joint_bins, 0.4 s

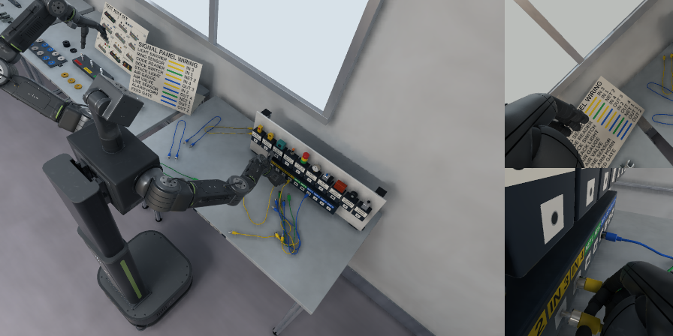R joints 59 24 -80 44 21 -64 148, 686 -326 45, 56 3 -83, -3 -100 -6, 3, tips 14 26 90, 15 46 93, 6 38 53, -8 36 47, -18 35 42. L joints 48 132 -14 105 130 -81 2, 289 446 587, 0 0 -100, -100 0 0, 81, tips 13 10 103, 18 -89 104, 3 -90 105, -11 -90 102, -24 -88 86. Torso joints 797. Base. Camera -247 -717 1390, 52 32 -79, 65 -75 13

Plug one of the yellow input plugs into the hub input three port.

128 128 128 128 128 128 128 0 128 128 128 128 128 128 128 128 128 128 128 128 128 128 128 128 128 128 128 128 128 128 255 128 128 128 128 128 128 128 128 128 128 128 128 128 128 128 128 128 128 128
